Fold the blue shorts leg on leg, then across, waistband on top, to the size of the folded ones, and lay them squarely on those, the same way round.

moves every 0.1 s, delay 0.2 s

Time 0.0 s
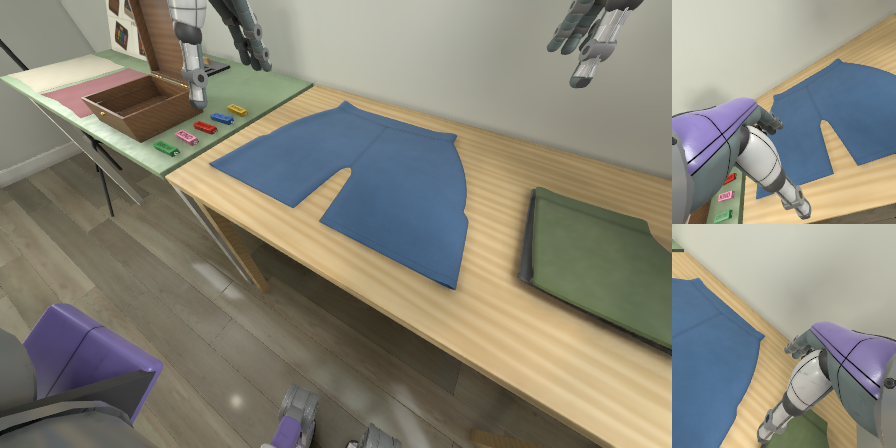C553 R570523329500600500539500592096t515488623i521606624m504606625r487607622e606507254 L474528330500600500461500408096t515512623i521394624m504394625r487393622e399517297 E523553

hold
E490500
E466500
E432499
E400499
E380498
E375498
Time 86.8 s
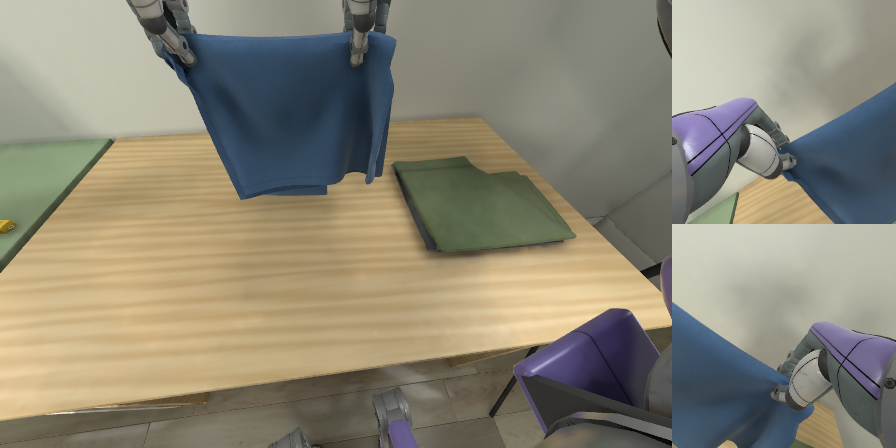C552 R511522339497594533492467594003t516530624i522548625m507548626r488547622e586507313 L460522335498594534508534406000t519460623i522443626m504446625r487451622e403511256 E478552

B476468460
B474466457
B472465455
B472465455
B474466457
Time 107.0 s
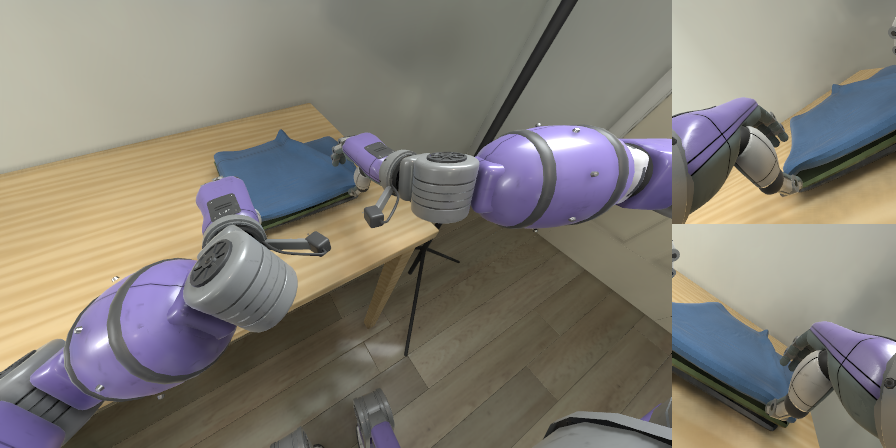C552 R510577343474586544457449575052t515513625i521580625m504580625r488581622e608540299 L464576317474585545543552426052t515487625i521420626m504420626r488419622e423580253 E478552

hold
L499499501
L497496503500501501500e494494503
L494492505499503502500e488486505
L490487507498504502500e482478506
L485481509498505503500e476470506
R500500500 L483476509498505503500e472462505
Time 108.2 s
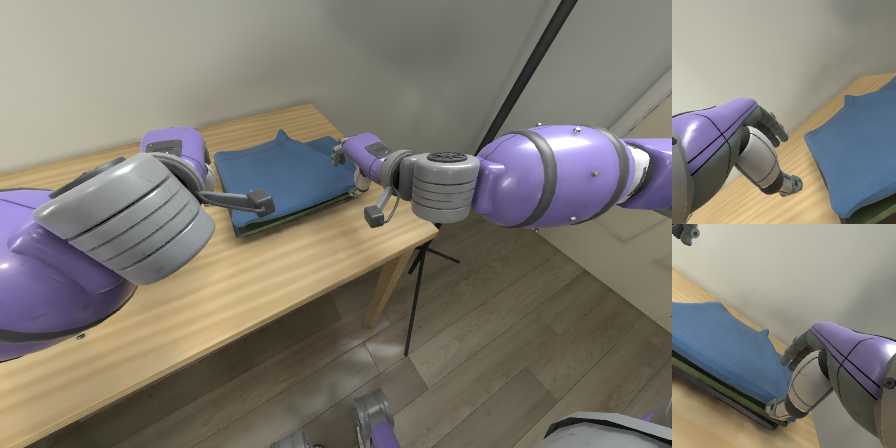C552 R510576343474586544457449575052t515513625i521580625m504580625r488581622e608540299 L452559322473586543530550419052t515487625i521420626m504420626r488419622e406556256 E478552

L481460484496502497500e480449477
L484461480497501496500e482453473
L488464478497500495500e485459472
L491469478498500494500e489466473
L494475479498500495500e493473475
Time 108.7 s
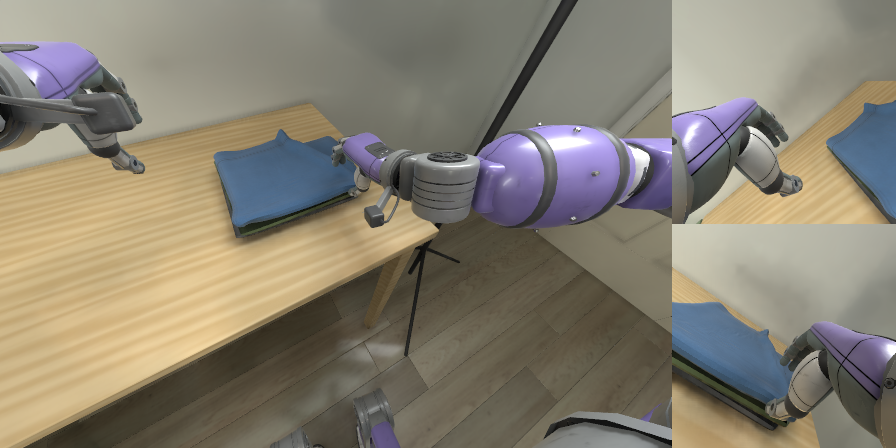C552 R510576343474586544457449575052t515513625i521580625m504580625r488581622e608540299 L442537314478590539529544415052t515487625i521420626m504420626r488419622e394528246 E478552

L496481482498500496500e494481479
L498486487499500497500e496488485
L500492493500500498500e498492491
L500497497500500499500e499497496
hold
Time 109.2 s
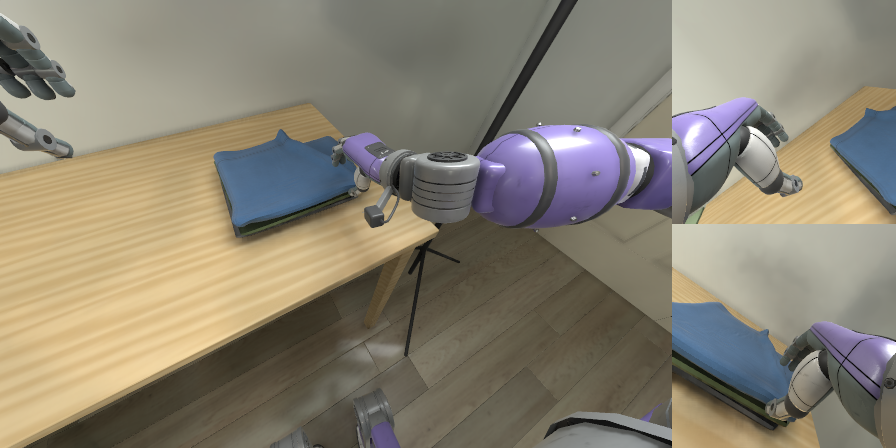C552 R510576343474586544457449575052t515513625i521580625m504580625r488581622e608540299 L440526304486592537532539414052t515487625i521420626m504420626r488419622e390515234 E478552

hold
hold
R500496500
R500491500499500499500
R500486500497500498500
R499481500496500498500
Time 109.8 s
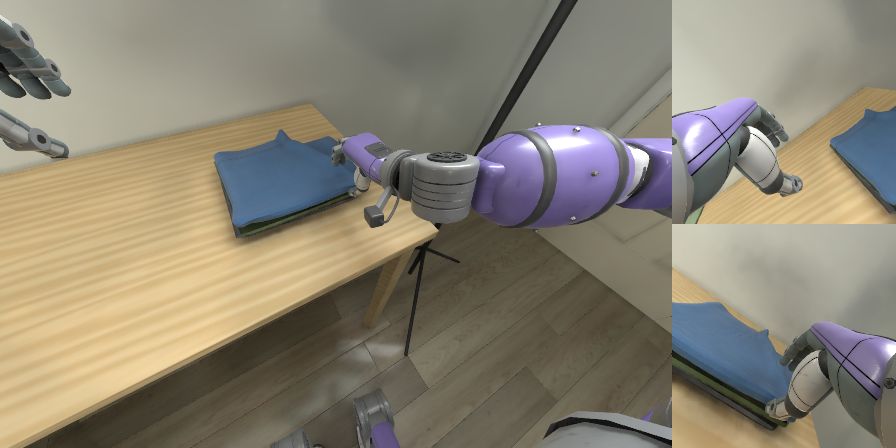C552 R510576343474586544457449575052t515513625i521580625m504580625r488581622e608540299 L440526304486592537532539414052t515487625i521420626m504420626r488419622e390514233 E478552

R499476501495500497500
R499472502495500497500
R500469503494500497500
R501466503494501496500
R501464503494501496500
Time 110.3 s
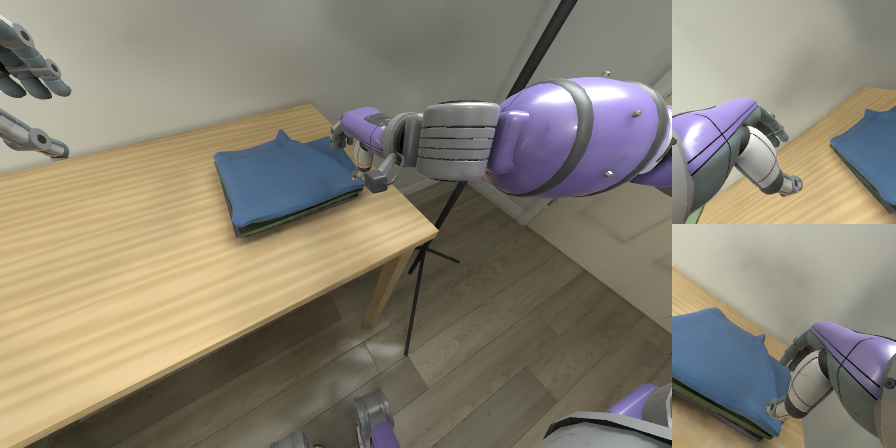C552 R509565343478590538455457578052t515513625i521580625m504580625r488581622e607535301 L440526304486592537532539414052t515487625i521420626m504420626r488419622e390514233 E478552

R500465504494500496500
R500466504494500497500e490481508
R500465504494500497500
R501469504494500497500
R501473503495500497500
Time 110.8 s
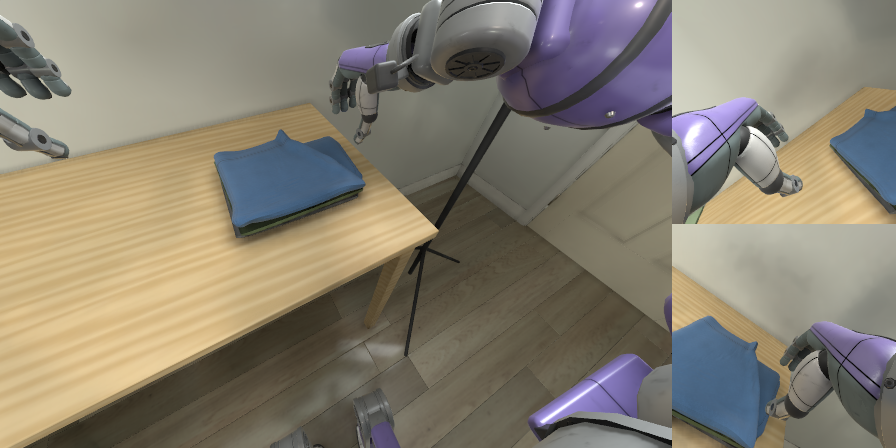C552 R510546344485595527453469583052t515513625i521580625m504580625r488581622e603526305 L440526304486592537532539414052t515487625i521420626m504420626r488419622e390514233 E478552

R501479502497500498500
R500483502498500499500
R500489502
R500494502
hold
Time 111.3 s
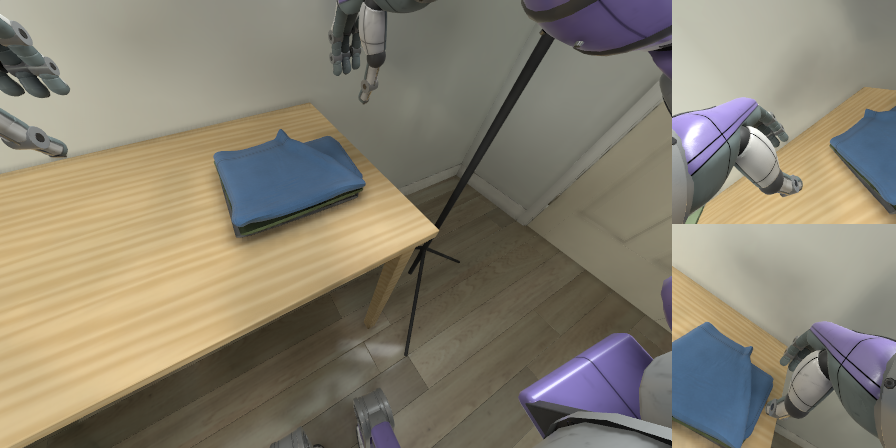C552 R510533346489597520452477585052t515513625i521580625m504580625r488581622e598520308 L440526304486592537532539414052t515487625i521420626m504420626r488419622e390514233 E478552

R500499501
hold
hold
hold
hold
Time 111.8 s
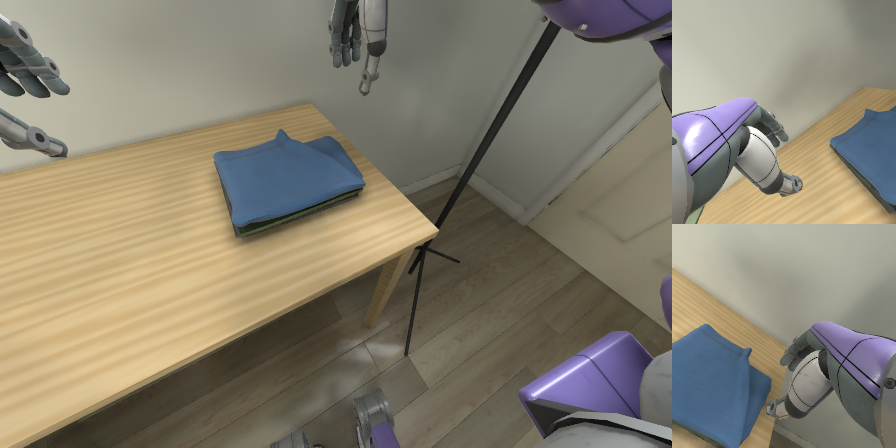C552 R510531346489597519452478585052t515513625i521580625m504580625r488581622e597519309 L440526304486592537532539414052t515487625i521420626m504420626r488419622e390514233 E478552

hold
hold
hold
hold
hold
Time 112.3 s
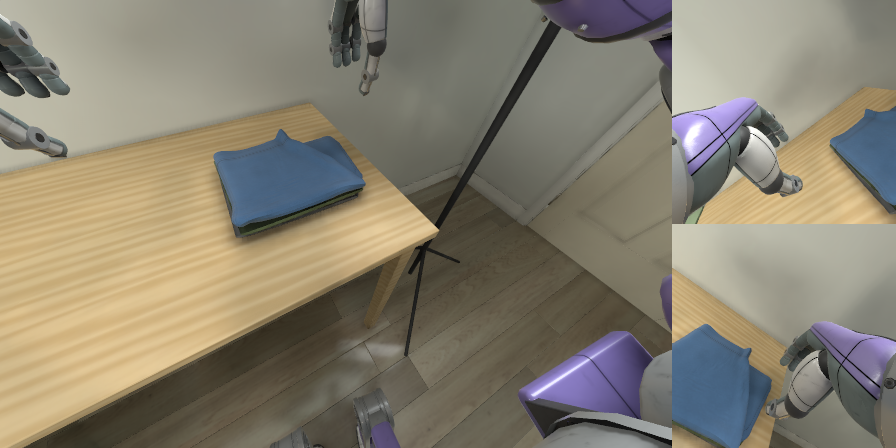C552 R510531346489597520452478585052t515513625i521580625m504580625r488581622e597519309 L440526304486592537532539414052t515487625i521420626m504420626r488419622e390514233 E478552

done
